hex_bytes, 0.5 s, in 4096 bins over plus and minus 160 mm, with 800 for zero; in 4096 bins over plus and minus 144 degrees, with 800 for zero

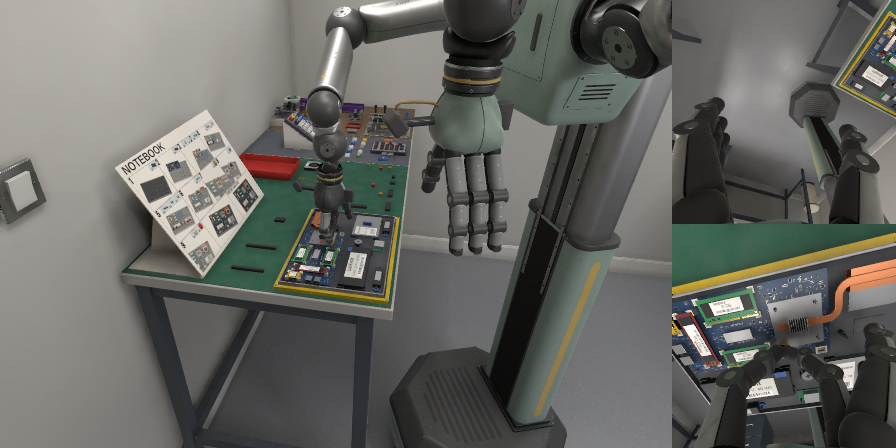R -13 571 888, 0 100 0, 31 0 95, 0, tips 0 -9 145, 23 91 138, 0 4 144, -23 93 137. L 145 261 467, 0 100 0, -17 0 98, 126, tips 0 76 145, 23 -74 147, 0 -74 147, -23 -74 147. Base. Camera 620, 0 52 85, 100 0 0

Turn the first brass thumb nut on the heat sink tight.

8008078017FC802B57FFF8008008008008008008008008008008057F37FF7FC801800800800000800800800800800800800800800800800800800800800
